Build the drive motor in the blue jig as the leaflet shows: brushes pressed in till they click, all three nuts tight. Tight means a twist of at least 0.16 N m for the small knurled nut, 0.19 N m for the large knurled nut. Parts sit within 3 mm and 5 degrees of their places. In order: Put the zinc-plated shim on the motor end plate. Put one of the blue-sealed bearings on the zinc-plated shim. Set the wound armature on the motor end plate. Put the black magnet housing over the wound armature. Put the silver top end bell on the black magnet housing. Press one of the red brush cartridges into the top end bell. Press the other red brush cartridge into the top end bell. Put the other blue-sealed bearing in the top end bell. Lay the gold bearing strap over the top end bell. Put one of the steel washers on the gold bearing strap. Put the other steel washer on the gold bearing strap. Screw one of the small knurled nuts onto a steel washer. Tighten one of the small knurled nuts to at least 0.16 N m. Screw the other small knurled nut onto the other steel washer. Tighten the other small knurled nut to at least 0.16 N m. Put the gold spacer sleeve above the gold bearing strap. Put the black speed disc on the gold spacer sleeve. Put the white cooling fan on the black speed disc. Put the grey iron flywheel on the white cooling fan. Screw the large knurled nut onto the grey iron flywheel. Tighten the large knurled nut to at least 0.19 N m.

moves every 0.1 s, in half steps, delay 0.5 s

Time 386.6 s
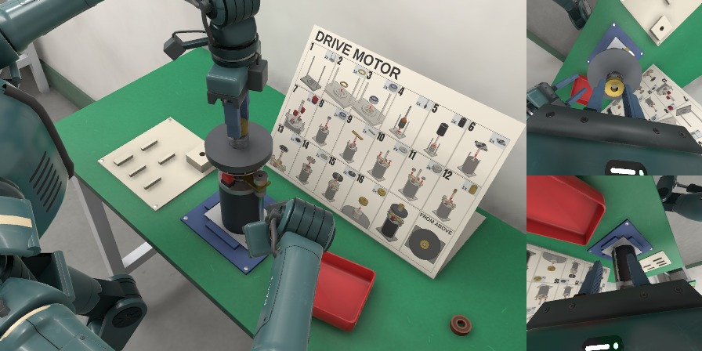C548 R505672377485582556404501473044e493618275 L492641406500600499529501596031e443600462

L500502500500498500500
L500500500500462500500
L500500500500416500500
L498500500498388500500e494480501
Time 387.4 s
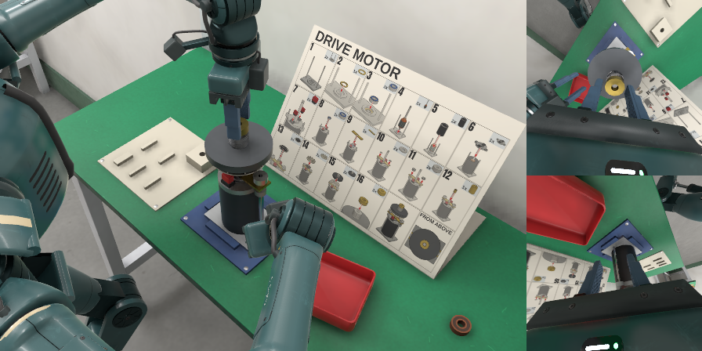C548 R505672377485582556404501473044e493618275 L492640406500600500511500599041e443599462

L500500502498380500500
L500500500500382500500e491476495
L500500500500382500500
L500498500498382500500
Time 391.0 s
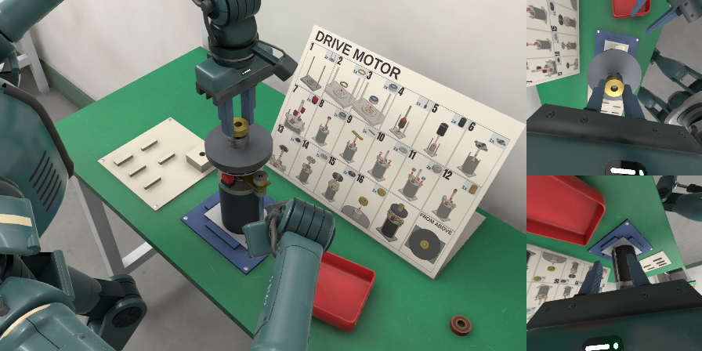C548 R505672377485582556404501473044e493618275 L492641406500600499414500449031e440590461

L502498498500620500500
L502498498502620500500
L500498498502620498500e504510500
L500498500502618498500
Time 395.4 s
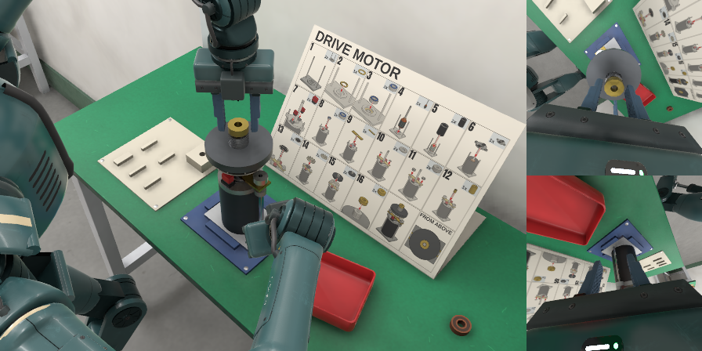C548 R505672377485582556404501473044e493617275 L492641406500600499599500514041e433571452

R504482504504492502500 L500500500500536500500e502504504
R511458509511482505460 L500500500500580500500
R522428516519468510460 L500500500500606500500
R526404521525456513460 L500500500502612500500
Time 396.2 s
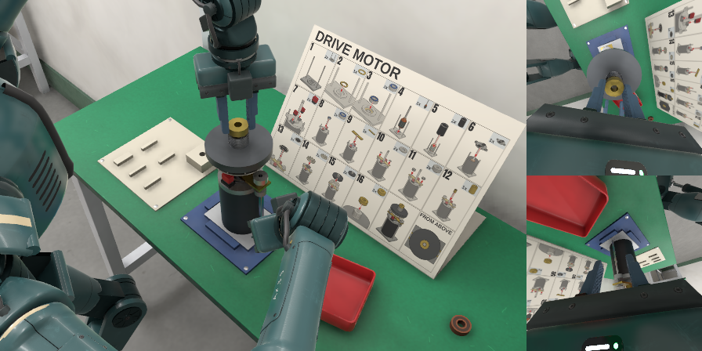C548 R507664379475577559408499461033e494617276 L492641406500600499600500503031e433572453

R487458531511480507500 L500498500500612498500e507522511
R475480535e511490529 L500498500500612498500
R471496531502498502500 L500498498502612498500
R476498523 L502498498502612498500
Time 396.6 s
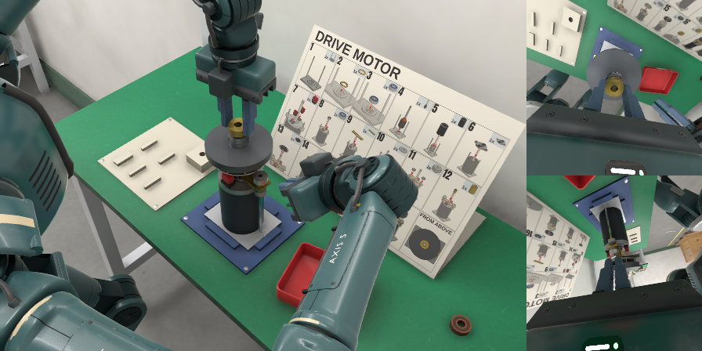C548 R510645384449562560423499436000e500617287 L492641406500600500571500430031e436578457

R485502514 L502498498500612500500
L502498500500612500500
L500498500500614498500e505518508
L500498500502612498500
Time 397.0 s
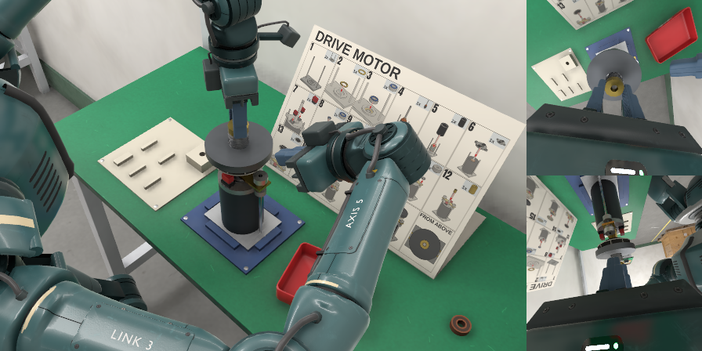C548 R506639391442558558430500429000e503616293 L492641406500600500498500400031e438583459

L502498498502612498500
L502498498502608498500
L502498500500576498500
L500498500500534500500
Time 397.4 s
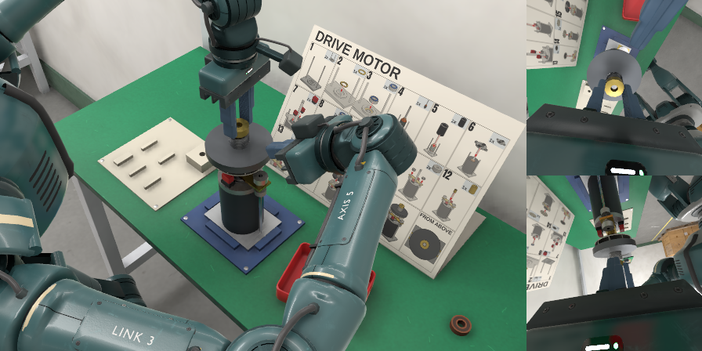C548 R504639393442558558430500429000e503616294 L492641406500600499427500432031e440588461

hold
hold
R494504505
R487510511
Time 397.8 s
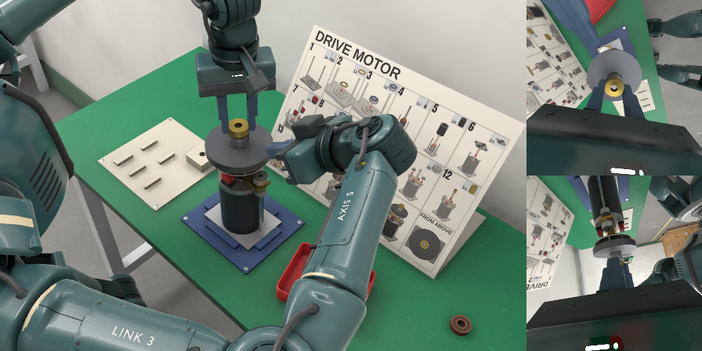C548 R504639393442557558430500429000e503616294 L492641406500600499400500496031e441592462

R480518520
R478522524
R482524518 L500500500
R489524511 L500502498
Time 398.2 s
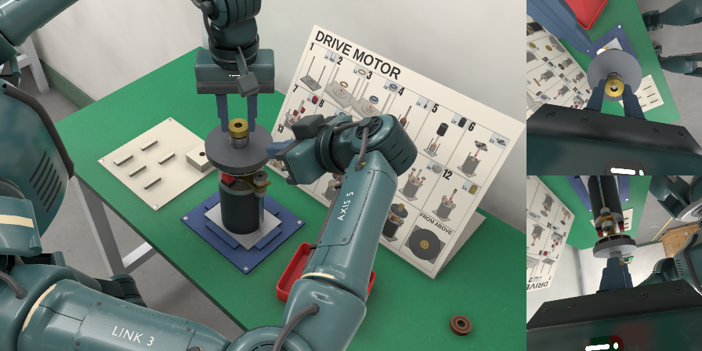C548 R504639393442557558430500429000e503616294 L492641406500600499400500500031e441592462

R496522504 L500506498
R498518502 L502508500
R500520500 L500512500
R500526498 L500516500
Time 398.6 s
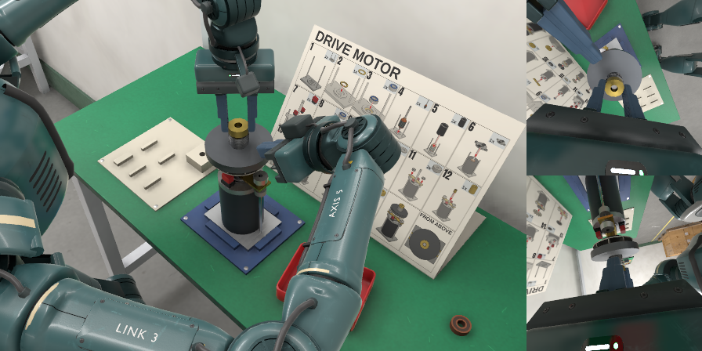C548 R500643397442558558430500429000e504618296 L492641406500600499400500499031e441592462

R502530498 L500518500
R500534498
L500520502
hold
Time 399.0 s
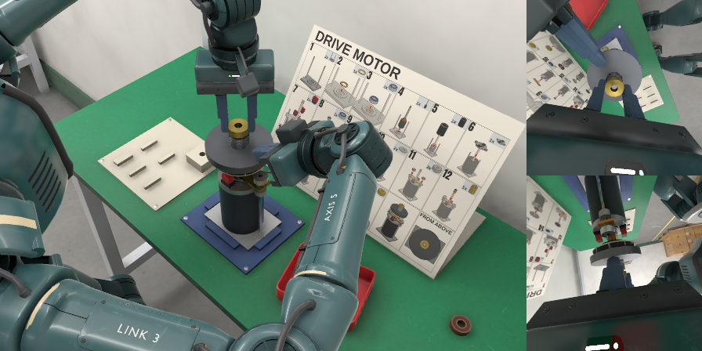C548 R499645398442557559430501429000e504619296 L492641406500600500400500499031e441592462

hold
hold
L500520500500516502500
L500520502500532502500
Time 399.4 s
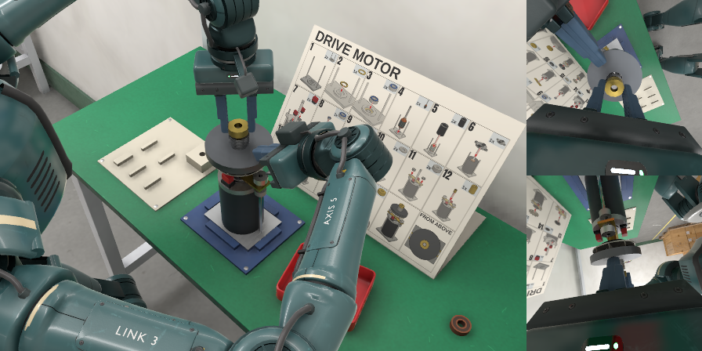C548 R499645398442555560429502429000e503620296 L492641406501600499400501499031e441593462

L500520502500540502500
L500520502502540502500
L500518502502540504500
L500518502502542504500e504504498
L500518502500542502500
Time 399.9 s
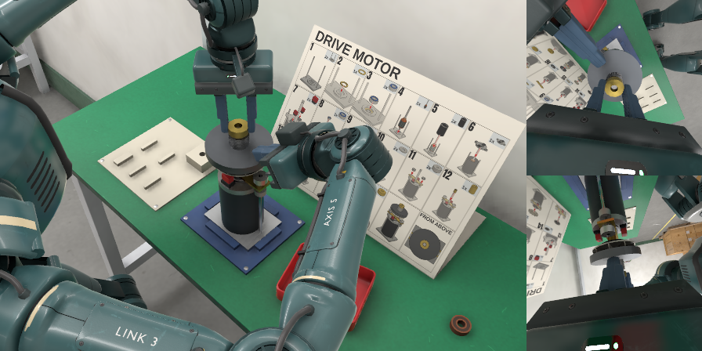C548 R499645398442555560429502429000e503620296 L492641406502600499400502510031e441593462

L500518502500540502500
L500518502502540502500
L500518502502540502500
L500518502502540504500
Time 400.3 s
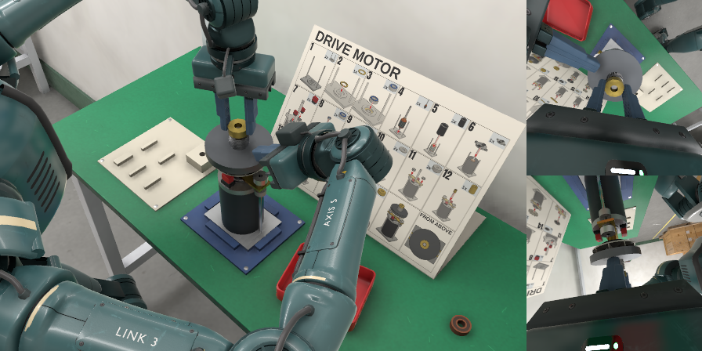C548 R499645398442555560429502429000e503620296 L492641406502600499407502537031e442594462

L500518502500540504500
L500518502500542502500
L500518502500542502500
L500518502500540502500
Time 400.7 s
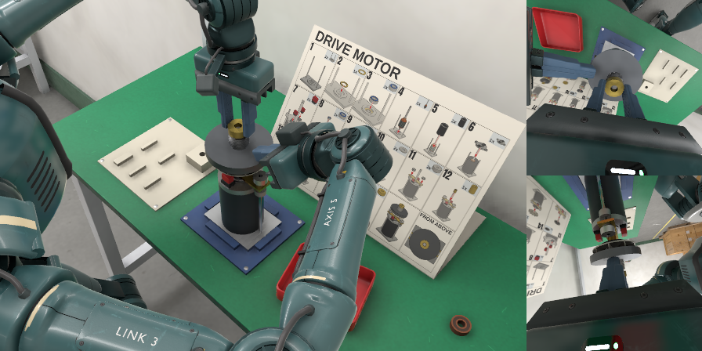C548 R499645398442555560429502429000e503620296 L492641406502600500421502562031e442595462

L500518502502540502500
L500518502502540502500
L500518502502540504500
L500518502500540504500
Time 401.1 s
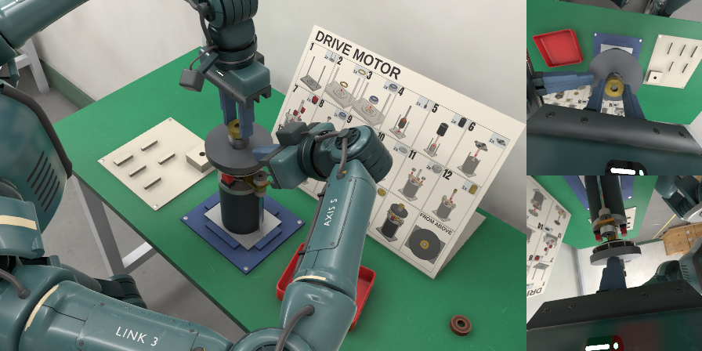C548 R499645398442555560429502429000e503620296 L492641406502600499442502582031e442597463

L500518502500540504500
L500516502500542504500
L500516502502540502500
L500516502502540502500
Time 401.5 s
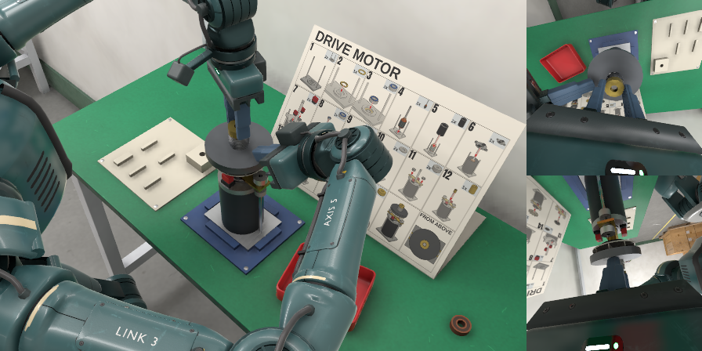C548 R499646398442555560429502429000e503620296 L492641405502600500467501594031e443598463

L500516502502540502500
L500516502502542504500
L500516502502540504500
L500516502500532502500
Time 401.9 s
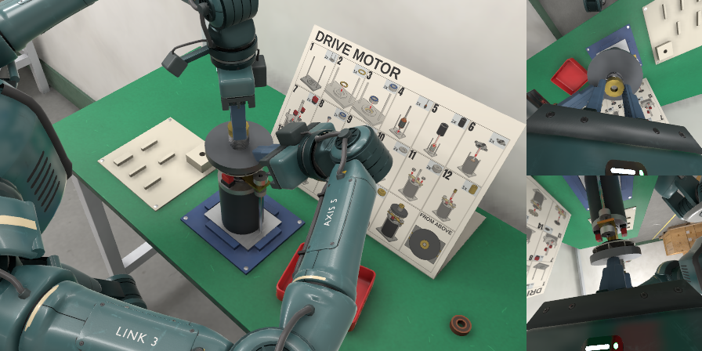C548 R499646398442555560429502429000e503620296 L492641405502600499495501600031e443599463

L500516502500522502500
R504502502500500500500 L504502502500490500500
hold
hold
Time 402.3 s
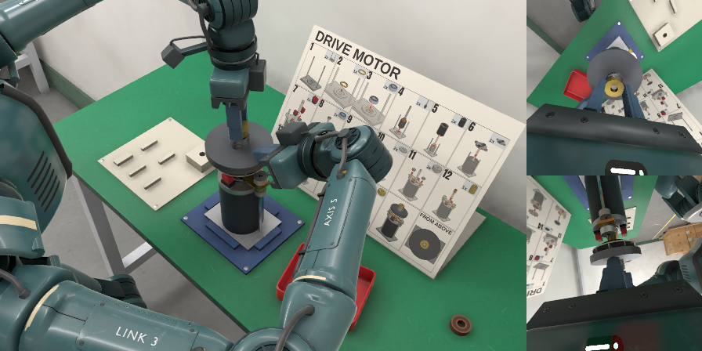C548 R499646398442555560429502429000e503620296 L492641405502600500522500598031e444600463

hold
hold
L502502500500500500510
hold
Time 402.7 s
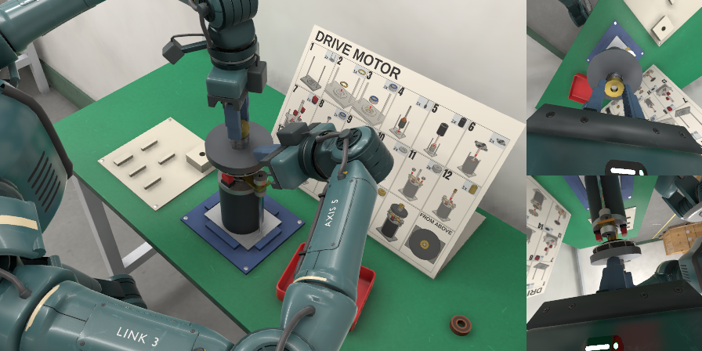C548 R500645398441554560429502429000e503620296 L492641406501600499522501597031e443600463

hold
hold
R502500498 L500498500
R505494493 L500490500
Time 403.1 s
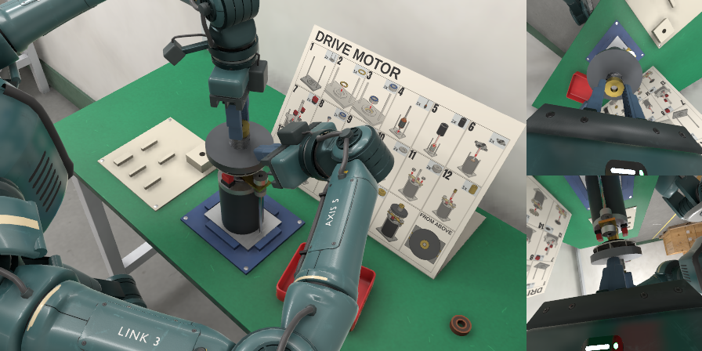C548 R500645398442555560429502429000e503620296 L492641406501600499522501598032e444600463

R515484484 L497478506
R525474473 L492468517
R536468462500500500540 L486462536500500500529
R543466451500500500540 L481462552e465470534
R550466443500500500540 L474462565e452464543
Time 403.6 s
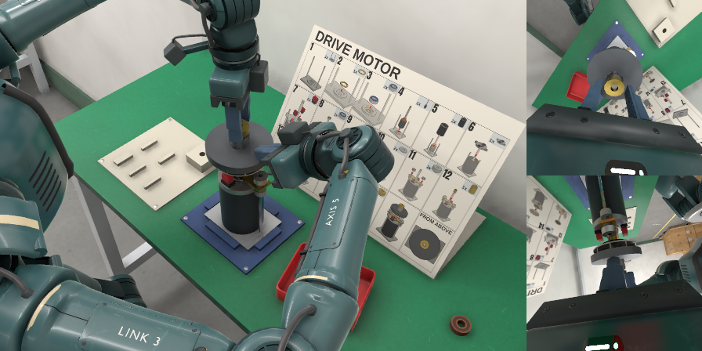C548 R500645398442555560429502429000e503620295 L492641406501600499522500598041e444600462

R556464434500500500540 L470464577e447474550
R552466438500500500540 L469468575
R541474452500500500540 L476476561
R525486469500498500534 L486484536e474488519
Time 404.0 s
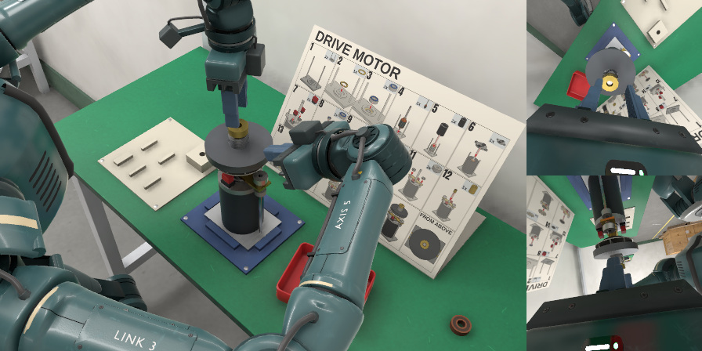C548 R506640391442555560429502429004e502618292 L490634411502600499522501597047e439596467

R511494487 L493494515
hold
hold
hold
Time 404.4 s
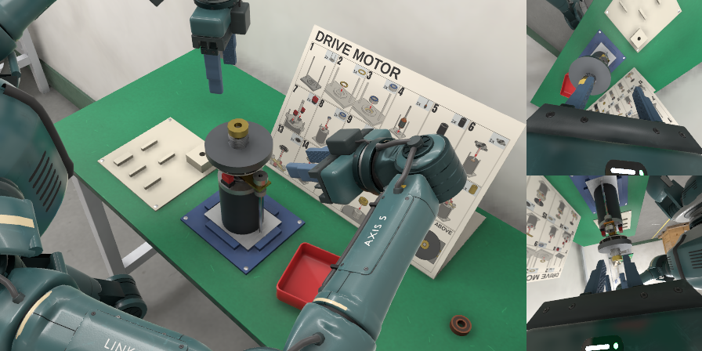C548 R517632379442555560429502430040e501616289 L484627426502600499522501597070e429592476

hold
R500502500
L500502500
hold
